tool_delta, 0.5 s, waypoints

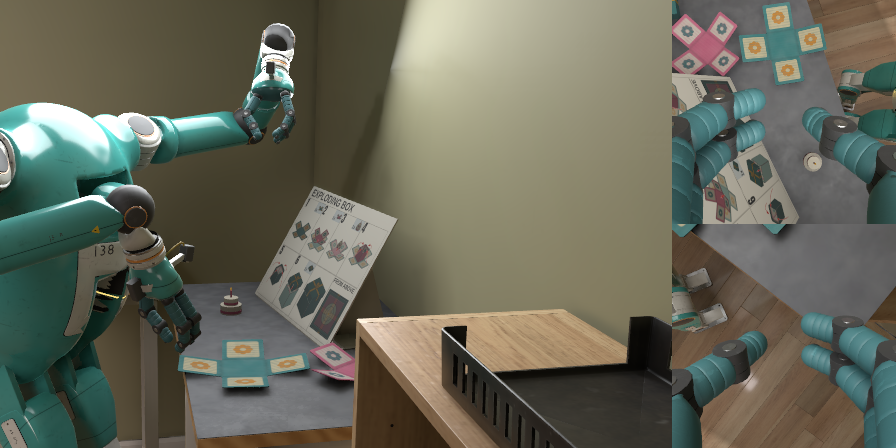R -241 454 1258, 22 93 30, 81 0 -59, 21, tips 0 -20 145, 12 19 147, -12 19 147. L -137 175 1740, -4 82 -57, -100 0 8, 23, tips 0 21 145, 12 -20 147, -12 -20 147. Base. Camera 593, 1 20 98, 100 -3 0

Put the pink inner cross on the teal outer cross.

R500501500500500500501t500500500i500500500m500500500 L501500500500500500501t500500500i500500500m500500500 B497505478
